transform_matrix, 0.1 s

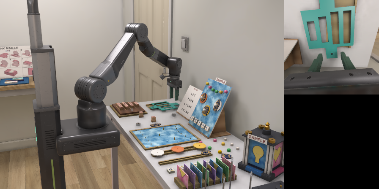R 652 281 58, 0 1 -100, -10 100 1, 52. Base. Camera -217 -1478 653, 33 90 -28, 94 -35 -1
matrix: -0.995 -0.099 0.000 0.652 -0.099 0.995 0.006 0.281 -0.001 0.006 -1.000 0.058; gripper: 0.052
base: 0.000 0.000 0.000

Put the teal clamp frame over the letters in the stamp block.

matrix: -0.995 -0.099 0.000 0.652 -0.099 0.995 0.006 0.281 -0.001 0.006 -1.000 0.054
